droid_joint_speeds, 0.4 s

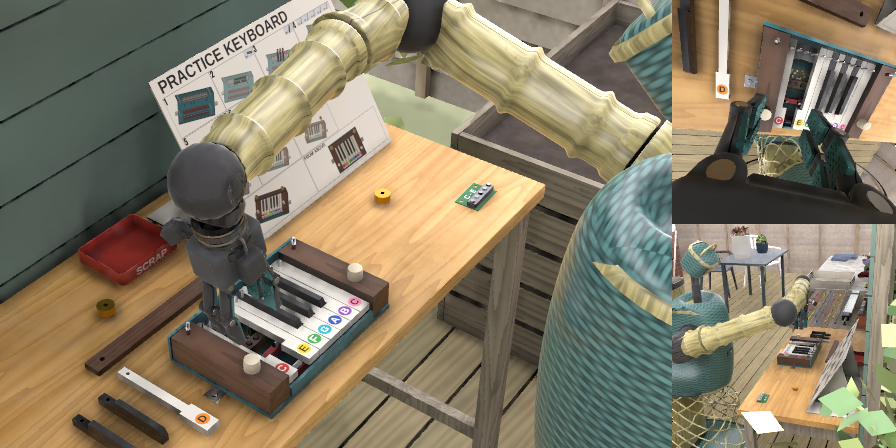R joints 111 -2 91 97 -67 -100 -76, 511 266 132, 0 -21 -98, -7 -98 21, 55. Torso joints 429. Camera -189 1017 1049, 47 -64 -61, -80 -60 0

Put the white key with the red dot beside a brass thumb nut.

[-0.04, 0.06, 0.01, 0.20, 0.02, -0.08, -1.69, 0.51, 0.002]
